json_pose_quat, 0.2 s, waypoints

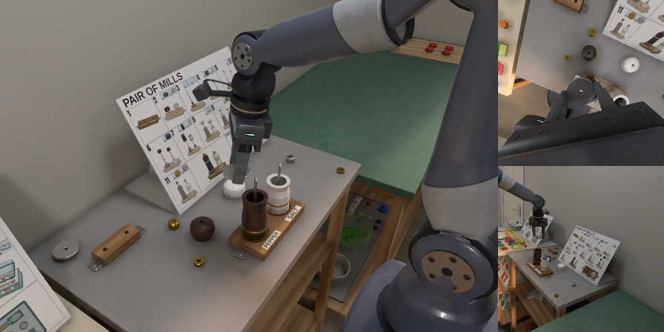R 450 -11 208, 12 12 -99, 64 -77 -1, 51. Base. Camera 95 489 648, 45 -68 -58, -83 -55 1
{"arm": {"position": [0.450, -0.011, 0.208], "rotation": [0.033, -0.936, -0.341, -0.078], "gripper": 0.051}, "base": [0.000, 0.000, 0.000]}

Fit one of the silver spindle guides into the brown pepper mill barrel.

{"arm": {"position": [0.438, -0.032, 0.206], "gripper": 0.041}}
